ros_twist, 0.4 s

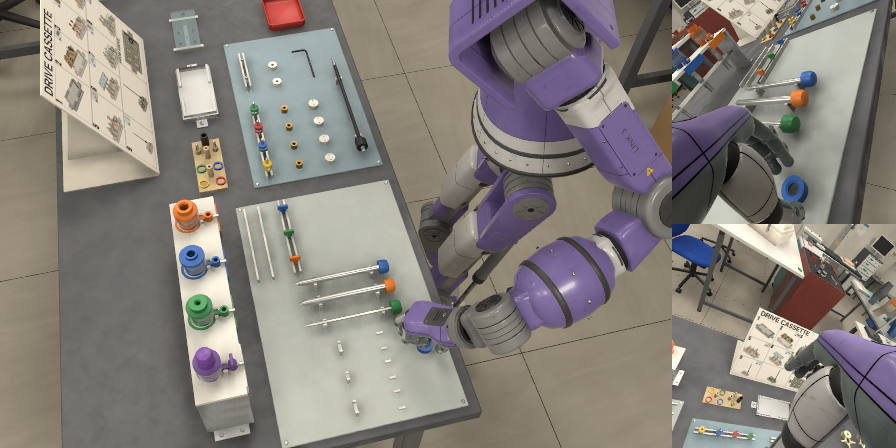R 355 3 480, 0 0 -100, 100 0 0, 96, tips 15 -12 123, 21 106 124, 4 106 125, -13 107 122. L 95 395 26, 0 0 -100, -91 42 0, 37, tips 15 -21 124, 24 -73 125, 7 -73 125, -10 -40 66. Base. Camera 191 944 1141, 6 -57 -82, -99 -11 0

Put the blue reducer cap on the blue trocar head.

right_twist: {linear: {x: 0.000, y: 0.000, z: 0.000}, angular: {x: 0.00, y: 0.00, z: 0.00}}
right_gripper: {position: 0.096}
right_thumb: {thumb_x: 0.000, thumb_y: 0.000, thumb_z: 0.000}
right_index: {index_x: 0.000, index_y: 0.000, index_z: 0.000}
right_middle: {middle_x: 0.000, middle_y: 0.000, middle_z: 0.000}
right_ring: {ring_x: 0.000, ring_y: 0.000, ring_z: 0.000}
left_twist: {linear: {x: -0.003, y: 0.002, z: -0.022}, angular: {x: 0.00, y: 0.00, z: 0.00}}
left_gripper: {position: 0.037}
left_thumb: {thumb_x: 0.000, thumb_y: 0.000, thumb_z: 0.000}
left_index: {index_x: 0.000, index_y: 0.000, index_z: 0.000}
left_middle: {middle_x: 0.000, middle_y: 0.000, middle_z: 0.000}
left_ring: {ring_x: 0.000, ring_y: 0.000, ring_z: 0.000}
cmd_vel: {linear: {x: 0.000, y: 0.000}, angular: {z: 0.000}}
